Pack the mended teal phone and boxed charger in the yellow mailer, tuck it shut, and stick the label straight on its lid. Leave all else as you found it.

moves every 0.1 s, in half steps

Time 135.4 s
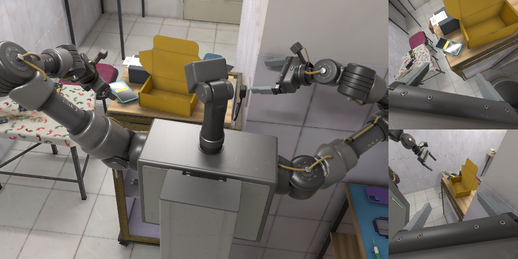C541 R553665503424542550542472587110e658668472 L423703534516575565570537440110e393624435

hold
R498498502498504500500 L506496498
R494494502496510498495 L514488493498502498497e496504492
R488490504492518498500 L524480489496504494500e489512484
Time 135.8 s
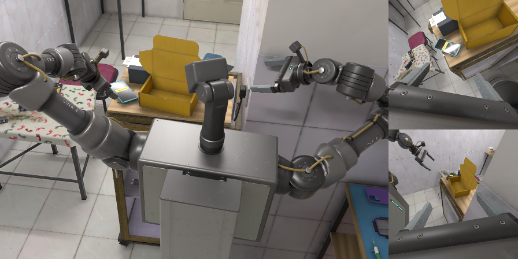C541 R552665504427543552545474585105e657666472 L425702533517575564570536439107e393624435

R480486507488526496494e458420506 L529472485496506492497e483518483
R476482507484534497500e450398490 L535466481496508490500e479522483
R476480507484536495496e445388472 L543460478494510490500e471526487
R478480507484536495500e440390460 L549456474492510490500e468532493
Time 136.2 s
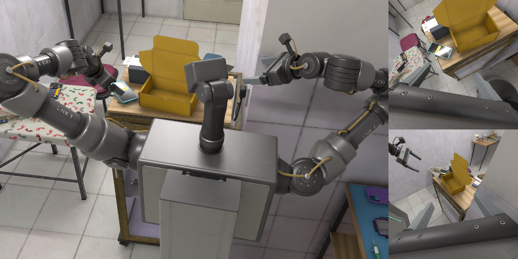C541 R548661505441551562563481575097e648648471 L433695530525576560569529433104e389628431

R480480509484536495497e436396454 L555452474492510488495e468532501
R480482507484536497500e432402451 L555452476492510488500e468528509
R480482507484538497496e426410453 L553452476494510488500e469528517
R480482507484536497500e422420457 L545458478494510490500e471524521
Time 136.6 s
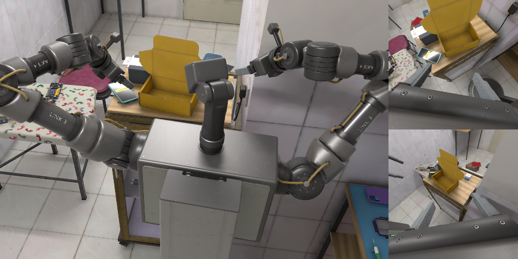C541 R544658507459560568580487559090e634628462 L444685524535577554566521428099e383634433

R478480507484536495496e416426457 L541462478494508490497e477520523
R480482505484536495500e415436465 L533470485494506492500e487510517
R480482505482536495496e410442461 L528476487496506494500
R480482503484536497500e411450463 L518484493498504496500
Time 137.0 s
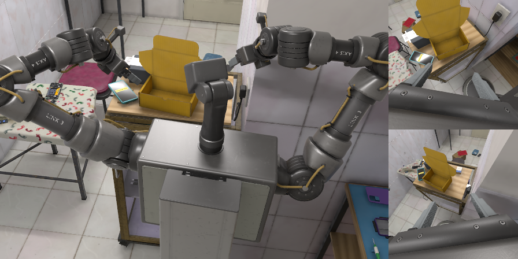C541 R539654508479570568592491538082e617615454 L450679521541577549563515424096e380636436

R480482503484536497500e411456463
R482484501488530496500e423466469 L502500498
R486488503490522496500e439476472
R494492502494514498500e463486481
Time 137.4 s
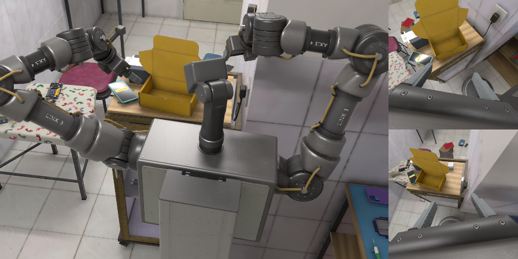C541 R536651508493576565597491521082e602608448 L450679521541577549563514424096e380636436

hold
hold
R502500500
hold
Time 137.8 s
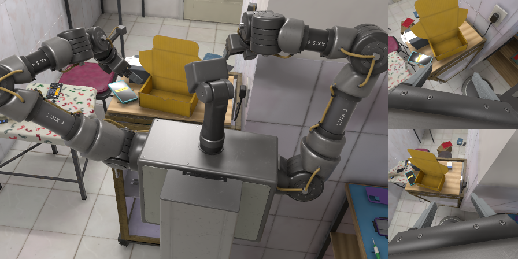C541 R536651508494576564598491519082e600607447 L451679521541577549563515424096e380636436

hold
hold
B500500499
B499500495
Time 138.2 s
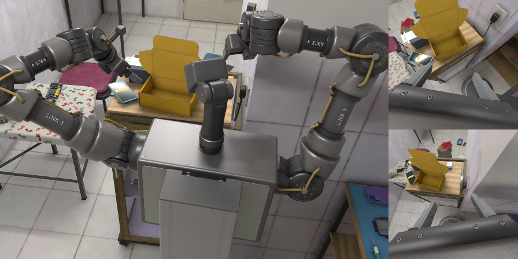C541 R536651508494576564598491519082e599607447 L451679521541577549563514424096e380636436

B497500490
B495500485
B494500480
L502498498 B493500475
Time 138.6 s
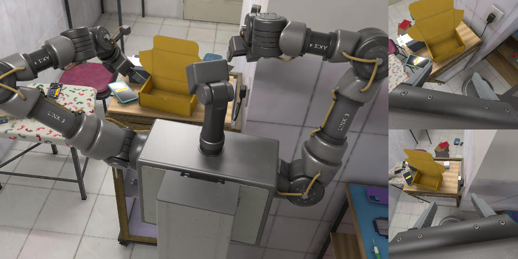C541 R540651505497576565598491515082e600607442 L455679522544577547560514421096e381636439

R502500498 B491500470
L502500502 B489500466
B488500462
B487500457
